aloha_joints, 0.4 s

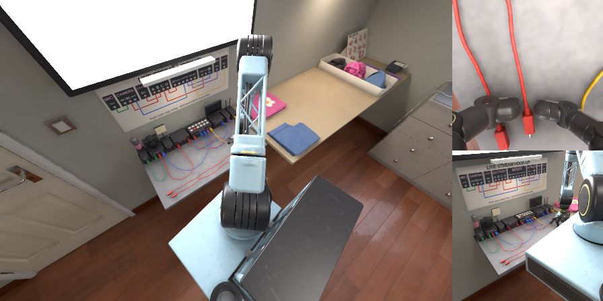R joints 51 57 1 113 0 9 -25, 421 -434 3, 1 0 -100, 90 -43 1, 13, tips 0 -19 157, 30 125 156, 0 17 160, -30 122 159. Torso joints 633. Base. Camera -9 150 995, 41 -42 -81, -72 -69 0
[0.891, 0.998, 0.011, 1.975, -0.002, 0.161, -0.439, 0.09, 0.000, -0.019, 0.157, 0.030, 0.125, 0.156, 0.000, 0.017, 0.160, -0.030, 0.122, 0.159, 0.633, 0.000, 0.000, 0.000]

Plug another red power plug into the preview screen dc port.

[0.892, 0.999, 0.012, 1.975, -0.002, 0.160, -0.439, 0.04, 0.000, -0.015, 0.158, 0.030, 0.125, 0.157, 0.000, 0.013, 0.160, -0.030, 0.125, 0.157, 0.633, 0.000, 0.000, 0.000]
